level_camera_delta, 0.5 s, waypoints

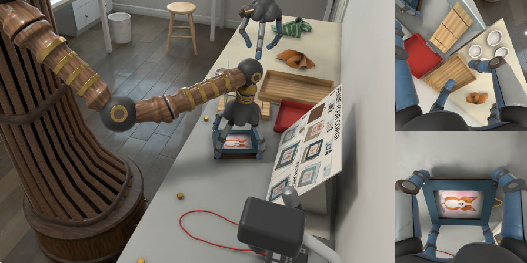R 157 790 919, -4 100 0, 72 3 -70, 186, tips 0 -104 180, 103 -3 180, 0 101 180, -103 -1 179. L 255 566 1246, 1 100 0, -98 1 18, 56, tips 0 38 179, 146 0 158, 0 -38 179, -146 0 158. Base. Camera 822, 1 63 77, 100 -2 0

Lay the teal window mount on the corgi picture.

R498503499500500501485t499503501i494502502m502496501r506499502 L500500500500500500501t500500500i499500500m500500500r500500500 B500500500
